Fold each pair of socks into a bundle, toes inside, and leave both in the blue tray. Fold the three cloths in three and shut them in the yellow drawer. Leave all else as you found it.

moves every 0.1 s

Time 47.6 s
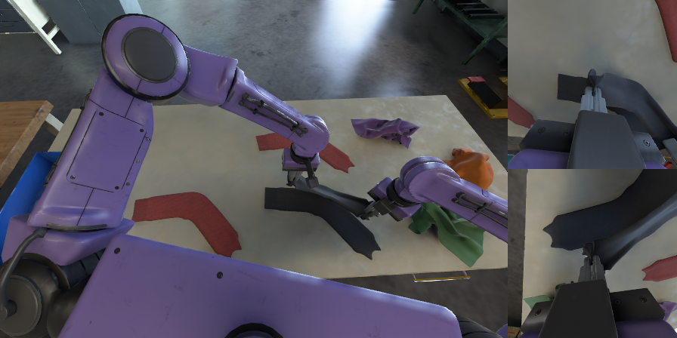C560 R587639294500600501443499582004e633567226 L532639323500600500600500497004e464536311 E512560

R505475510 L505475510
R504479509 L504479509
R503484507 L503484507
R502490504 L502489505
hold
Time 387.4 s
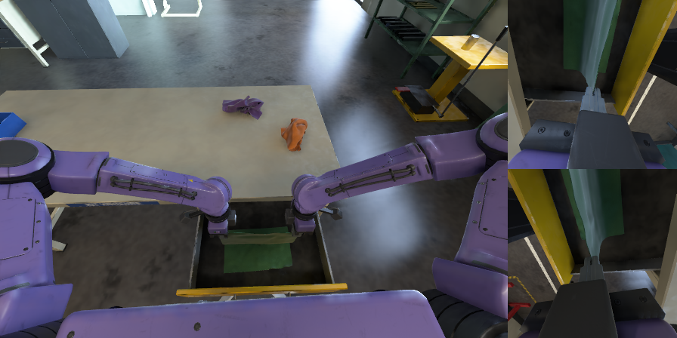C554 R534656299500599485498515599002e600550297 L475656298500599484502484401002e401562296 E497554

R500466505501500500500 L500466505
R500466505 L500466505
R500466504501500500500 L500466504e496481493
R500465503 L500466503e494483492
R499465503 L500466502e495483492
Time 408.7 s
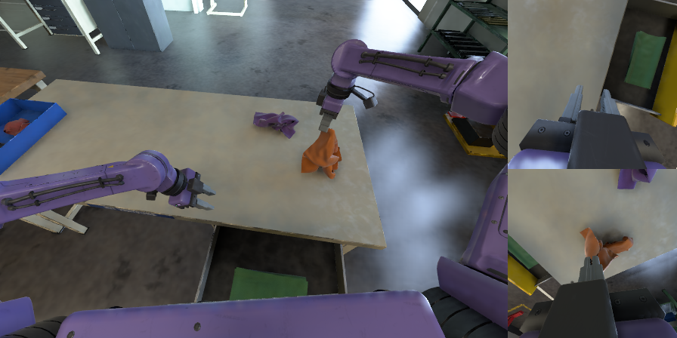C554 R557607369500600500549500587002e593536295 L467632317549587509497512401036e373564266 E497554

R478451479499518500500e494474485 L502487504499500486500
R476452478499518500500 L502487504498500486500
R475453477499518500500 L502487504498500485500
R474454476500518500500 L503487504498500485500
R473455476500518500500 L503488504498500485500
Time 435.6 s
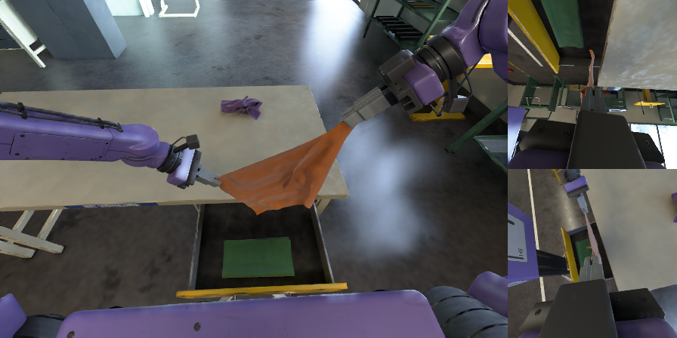C554 R546562325434575499507508599002e628555264 L474614322565576502507491599002e404516269 E497554

R514521500503495519500 L484469498502503519500
R513523500503496520500 L486468498502504519500e539469470
R511525500503497520500 L488466498502505519500e538474470
R510528500503498520500 L489463499502506519500
R509531500502498519500 L491461499501506519500e528483473
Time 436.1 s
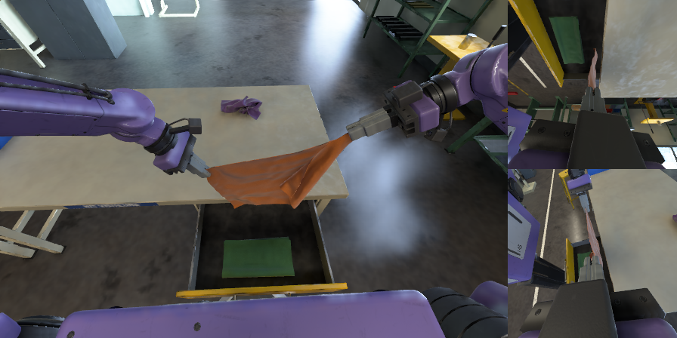C554 R550570325419558497500505600002e632565254 L469603322547588502513491599002e419504257 E497554

R508533499502498519500 L492459499501506518500e506492480
R507534499502498520500 L493458499501506518500e488499487
R506535500502499520500 L493457500501506518500e481503493
R504534500502499518500 L494458501502506517500e485503496
R503533500502500516500 L496459501502506516500e492502498
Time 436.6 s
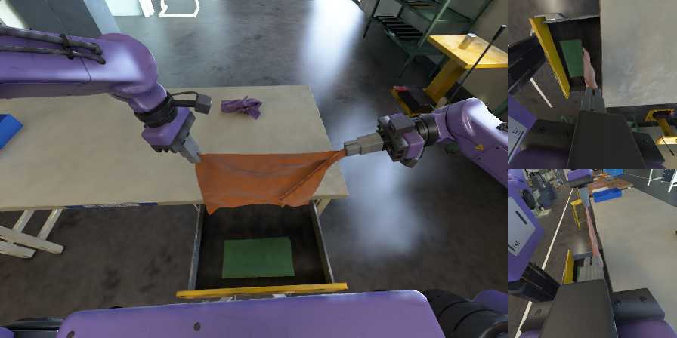C554 R553584325406533496497502600002e633571248 L466586321523597501524494597002e418502251 E497554

R501532500501500512500 L501460500501506512500e497501499
R500532500501500509500 L505461500500506509500e500500501
R498531500500500506500 L509462500500506506500e501500503
R496530500500500505500 L512464500500506505500e501501507
R494530499500500504500 L516464500500506505500e500503512
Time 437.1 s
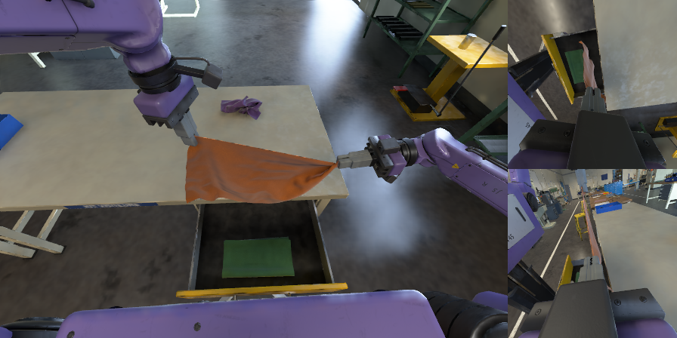C554 R553596325402520496496500600002e633572248 L468571321510599501532496595002e417502251 E497554

R492530499500500504500 L520464500500506505500e500505516
R491530499500500504500 L523464501500506505500e505505518
R491529500500500504500 L526465501500506504500e514501515
R490527500500500504500 L527467501500506504500e522498511
R490525500500500503500 L527470501500506504500e527497508
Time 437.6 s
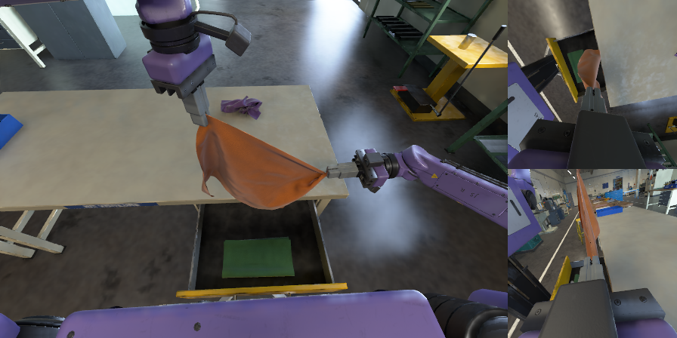C554 R549607325401514496496500600002e632572253 L476558322504600500539498592002e421503257 E497554

R491521499500500502500 L524476500500505503500e525497506
R493517500500501502500 L519481500500504502500e521498505
R495511500 L512487500e513499503
hold
hold
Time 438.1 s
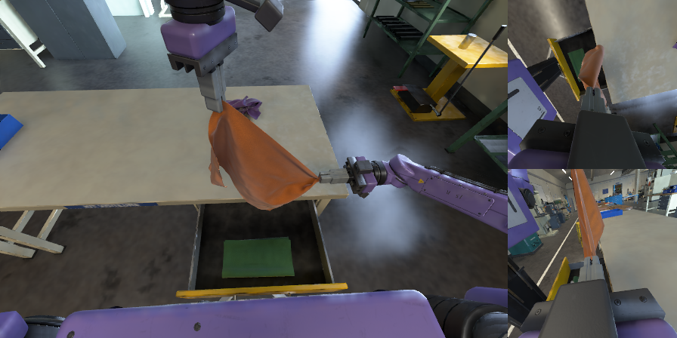C554 R546613325401510497496500600002e631572257 L483551322500600500544500590002e428502259 E497554

L500498500500500500500
hold
R502501500 L499499500
hold
hold
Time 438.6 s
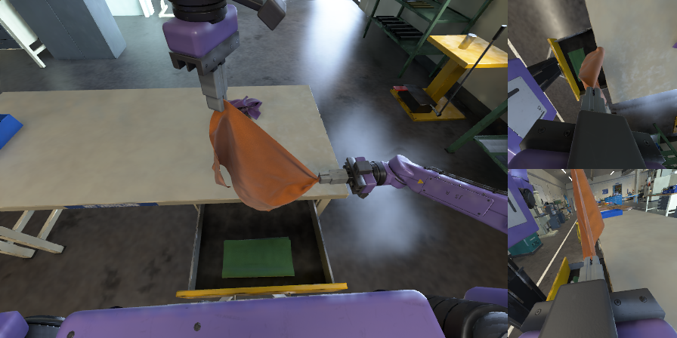C554 R546613324401510497497500600002e631572257 L484551322500600500544500590002e428502259 E497554

hold
hold
hold
hold
hold
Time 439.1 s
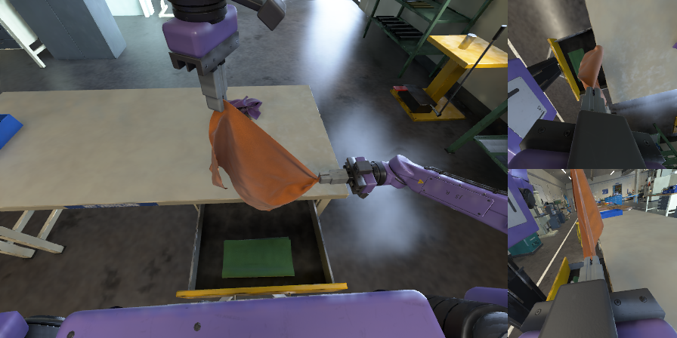C554 R546613324401510497497500600002e631572257 L484551322500600500544500590002e428502259 E497554

hold
hold
hold
hold
hold
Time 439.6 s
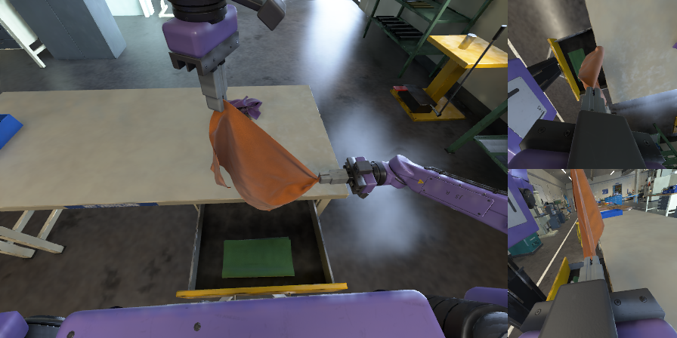C554 R546613324401510497497500600002e631572257 L484551322500600500544500590002e428502259 E497554

hold
hold
hold
hold
hold
